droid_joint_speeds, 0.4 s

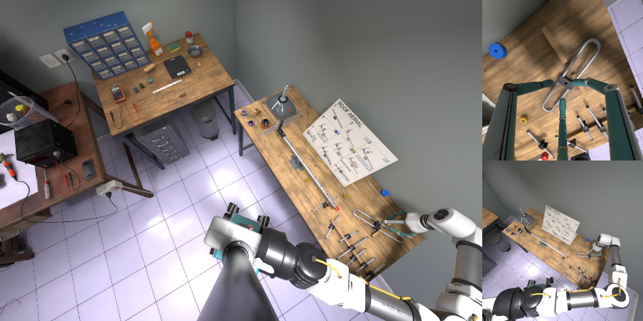R joints 67 98 -76 78 -84 79 -7, 360 -682 84, 0 0 -100, -97 22 0, 44, tips 0 -28 199, 25 14 200, -25 14 200. Torso joints 335. Base. Camera 68 7 1035, 34 14 -93, 36 -93 -1

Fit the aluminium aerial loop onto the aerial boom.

[-0.01, 0.00, 0.00, 0.00, 0.00, -0.01, 0.00, 0.75, 0.000, 0.000, 0.000, 0.000, 0.000, 0.000, 0.000, 0.000, 0.000, 0.000, 0.000, 0.000, 0.000]
